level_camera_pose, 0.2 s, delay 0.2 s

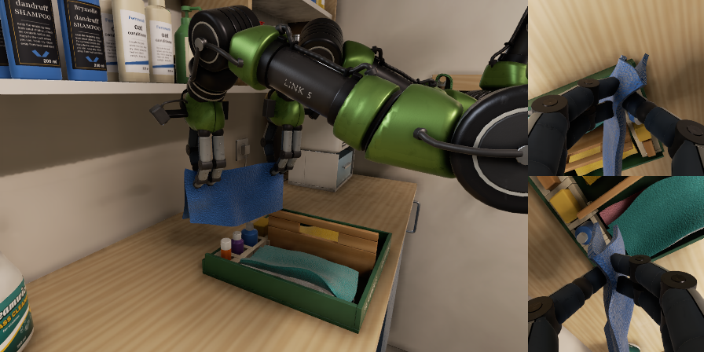R 30 155 615, -9 99 6, 55 10 -83, 1, tips 0 -15 145, 12 2 146, -12 4 147. L -103 155 525, -5 100 8, -55 -9 83, 1, tips 0 12 145, 12 -5 146, -12 -6 145. Base. Camera 386, 1 27 96, 100 -2 0
R508539404491599506555510417001t500500500i500500500m500500500 L474539381495600508445491583001t500500500i500500500m500500500 B500500500

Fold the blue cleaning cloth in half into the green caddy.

R524537405491600501537505407000t500513495i500491496m500489495 L487537390497600504463495593000t500487494i500511495m500506497
